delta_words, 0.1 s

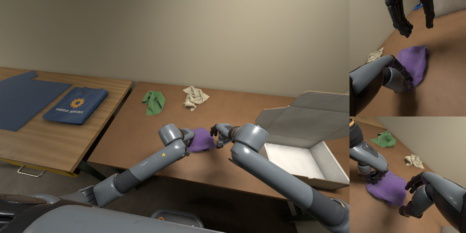R 198 529 315, -7 100 1, -10 -1 100, 49, tips 17 14 124, 27 80 125, 6 80 125, -16 80 121. L 67 605 331, 3 100 -2, -66 0 -75, 0, tips 17 -37 125, 24 -52 125, 6 -53 124, -13 -48 121. Base. Head 9 49. Camera 624, 0 75 66, 100 0 0

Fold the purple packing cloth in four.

R away 1 open 1t500500500i500500500m500500500r500500500 L left 1 down 4 tipaway 0 open 1t504467485i498520490m500508495r500500500 B500500500
